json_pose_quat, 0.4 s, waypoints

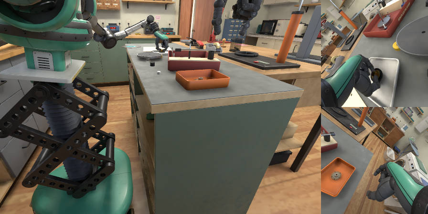R 503 -307 1045, -1 1 -100, 100 -1 -1, 35, tips 15 12 124, 15 81 126, 6 43 74, -10 40 66, -21 39 60. L 527 456 875, 4 -5 -100, -69 72 -6, 3, tips 19 -33 106, 18 -59 108, 6 -43 69, -10 -40 61, -21 -39 55. Base. Camera 233 -687 1057, 21 86 -47, 97 -24 1
{"right": {"position": [0.503, -0.307, 1.045], "rotation": [0.008, -0.711, -0.703, 0.000], "gripper": 0.035, "thumb": [0.015, 0.012, 0.124], "index": [0.015, 0.081, 0.126], "middle": [0.006, 0.043, 0.074], "ring": [-0.010, 0.040, 0.066], "little": [-0.021, 0.039, 0.060]}, "left": {"position": [0.527, 0.456, 0.875], "rotation": [0.008, -0.374, 0.927, -0.031], "gripper": 0.003, "thumb": [0.019, -0.033, 0.106], "index": [0.018, -0.059, 0.108], "middle": [0.006, -0.043, 0.069], "ring": [-0.010, -0.040, 0.061], "little": [-0.021, -0.039, 0.055]}, "base": [0.000, 0.000, 0.000]}

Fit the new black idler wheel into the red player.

{"right": {"position": [0.503, -0.306, 1.045], "gripper": 0.036, "thumb": [0.015, 0.013, 0.124], "index": [0.015, 0.082, 0.126], "little": [-0.022, 0.040, 0.059]}, "left": {"position": [0.527, 0.456, 0.892], "rotation": [0.006, -0.377, 0.926, -0.030], "gripper": 0.000, "thumb": [0.019, -0.039, 0.103], "index": [0.020, -0.051, 0.104], "middle": [0.007, -0.043, 0.065], "ring": [-0.010, -0.041, 0.057], "little": [-0.021, -0.039, 0.053]}}
